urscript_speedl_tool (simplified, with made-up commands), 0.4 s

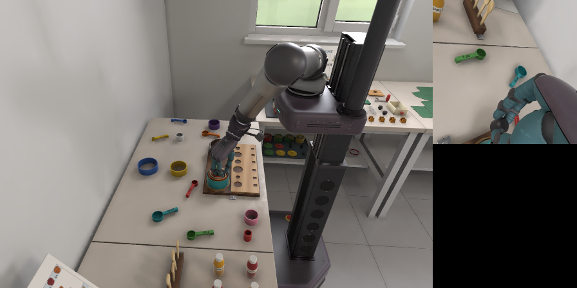R 36 711 796, 0 100 0, -77 0 -63, 12, tips 16 32 124, 24 58 126, 7 60 125, -10 42 56, -22 42 51. Base. Camera 845, 1 59 81, 100 -2 0

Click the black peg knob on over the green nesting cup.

speedl(in_tool([-0.200, -0.106, -0.012, 0.01, -0.01, 0.97]), a=5)
rq_move(255)
set_thumb([0.000, 0.000, 0.000])
set_index([0.000, 0.000, 0.000])
set_middle([0.000, 0.000, 0.000])
set_ring([0.000, 0.000, 0.000])
set_little([0.000, 0.000, 0.000])
set_base([0.000, 0.000, 0.000])
